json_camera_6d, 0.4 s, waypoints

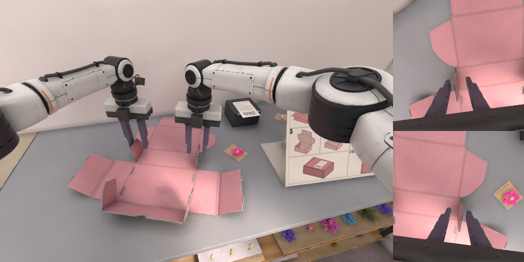R 1 63 608, -3 79 61, 99 11 -9, 39. L -202 43 632, 1 79 61, 99 7 -12, 39. Base. Camera 500, 0 -76 -65
{"right": {"position": [0.001, 0.063, 0.608], "rotation": [0.140, -0.601, 0.787, 0.990, 0.109, -0.092], "gripper": 0.039}, "left": {"position": [-0.202, 0.043, 0.632], "rotation": [0.137, -0.602, 0.786, 0.990, 0.075, -0.115], "gripper": 0.039}, "base": [0.000, 0.000, 0.000]}

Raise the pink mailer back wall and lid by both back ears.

{"right": {"position": [0.005, 0.064, 0.612], "rotation": [0.146, -0.592, 0.792, 0.989, 0.096, -0.110], "gripper": 0.039}, "left": {"position": [-0.204, 0.044, 0.636], "rotation": [0.136, -0.589, 0.796, 0.991, 0.088, -0.104], "gripper": 0.039}, "base": [0.000, 0.000, 0.000]}
